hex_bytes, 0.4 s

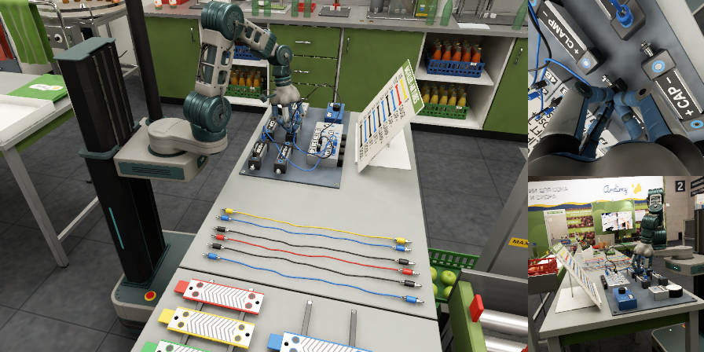R 93 664 1230, 16 96 -21, 18 18 97, 8, tips 0 -17 155, 8 0 153, 0 10 153, -18 0 156. Base. Camera 1584, 0 59 81, 100 1 0

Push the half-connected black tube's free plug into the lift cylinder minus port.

7F07F77DB7FB809804E278006C88949B88008E98009B88F56538008F8800800800
